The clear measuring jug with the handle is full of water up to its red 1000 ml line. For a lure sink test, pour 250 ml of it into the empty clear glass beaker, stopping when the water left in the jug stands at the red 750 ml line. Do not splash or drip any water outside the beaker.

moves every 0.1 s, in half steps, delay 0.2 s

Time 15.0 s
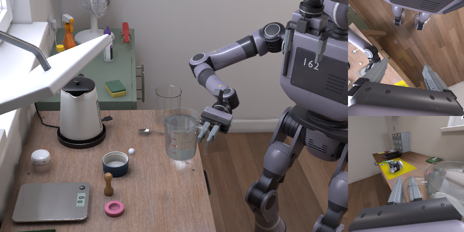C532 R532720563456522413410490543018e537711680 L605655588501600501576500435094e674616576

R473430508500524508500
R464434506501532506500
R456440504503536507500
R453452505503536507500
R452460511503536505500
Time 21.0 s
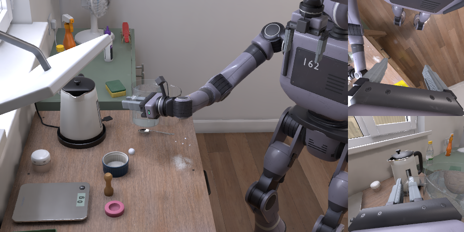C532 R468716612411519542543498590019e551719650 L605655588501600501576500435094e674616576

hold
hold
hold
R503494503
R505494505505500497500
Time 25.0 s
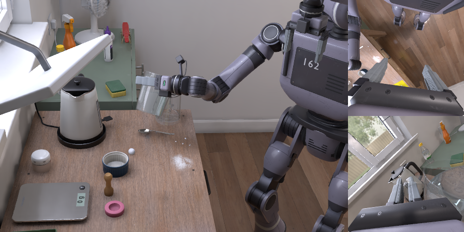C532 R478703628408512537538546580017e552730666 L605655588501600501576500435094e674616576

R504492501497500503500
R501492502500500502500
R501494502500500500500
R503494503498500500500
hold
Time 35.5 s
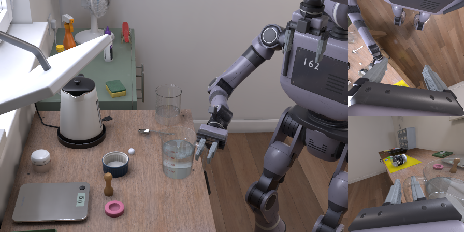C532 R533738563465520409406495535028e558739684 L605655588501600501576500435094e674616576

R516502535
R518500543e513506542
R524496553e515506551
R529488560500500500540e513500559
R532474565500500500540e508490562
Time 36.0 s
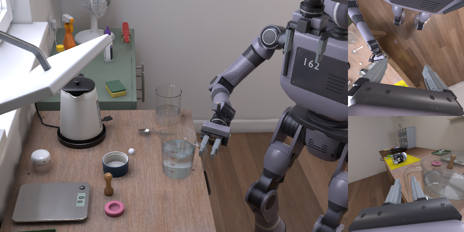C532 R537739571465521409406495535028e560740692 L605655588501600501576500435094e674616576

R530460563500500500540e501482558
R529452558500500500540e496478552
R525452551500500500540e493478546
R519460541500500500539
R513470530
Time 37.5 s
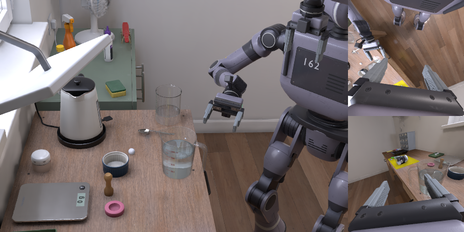C532 R548724594465521409406495535093e560733713 L605655588501600501576500435094e674616576

hold
hold
hold
hold
hold
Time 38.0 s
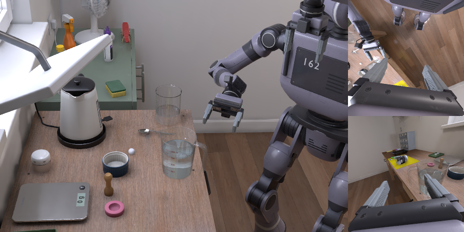C532 R548725594465521409406495535093e560733713 L605655588501600501576500435094e674616576

hold
hold
hold
hold
hold
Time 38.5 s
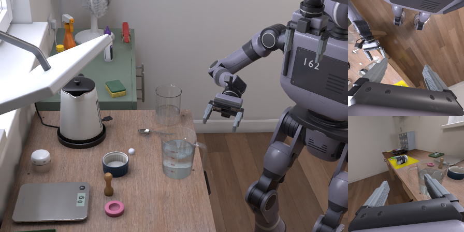C532 R548725594465521409406495535093e560733713 L605655588501600501576500435094e674616576

hold
hold
hold
hold
hold
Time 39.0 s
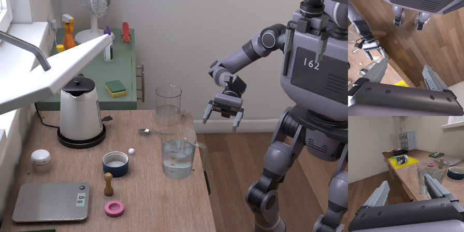C532 R548724594465521409406495535093e560733713 L605655588501600501576500435094e674616576

done
